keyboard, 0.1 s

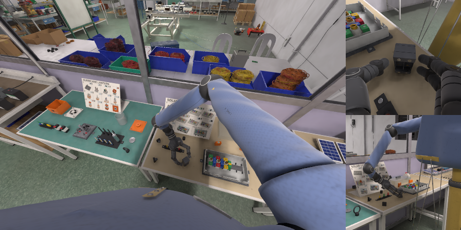R 83 861 294, 48 57 -66, -81 0 -59, 65, tips 0 -44 176, 15 43 178, -15 43 178. Base. Camera 905, 0 77 64, 100 0 0

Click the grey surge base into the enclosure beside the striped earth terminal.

> d1 s3 e1 x6 thumb 0 6 0 index 0 -5 0 middle 0 -5 0
